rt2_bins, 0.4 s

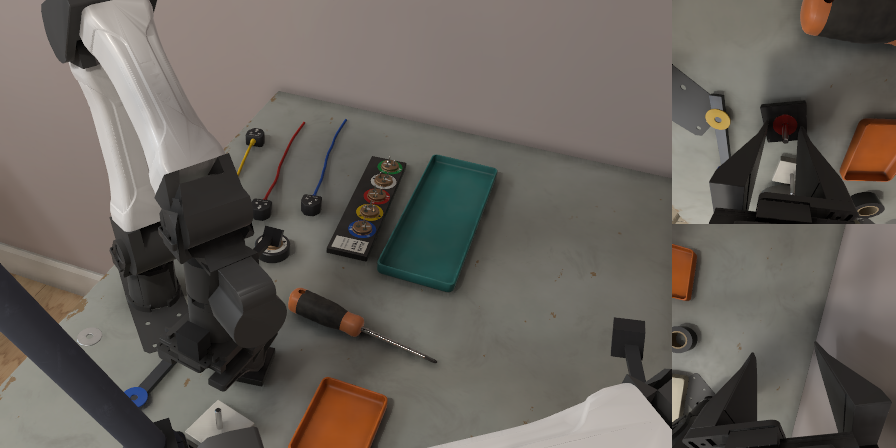R 312 -237 951, 27 23 -93, 92 -35 18, 75. L 133 137 802, -1 0 -100, 58 -82 -1, 39. Camera -24 -428 1471, 33 70 -63, 91 -40 3

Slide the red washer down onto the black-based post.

0 128 128 128 128 128 128 0 132 131 171 131 129 127 121
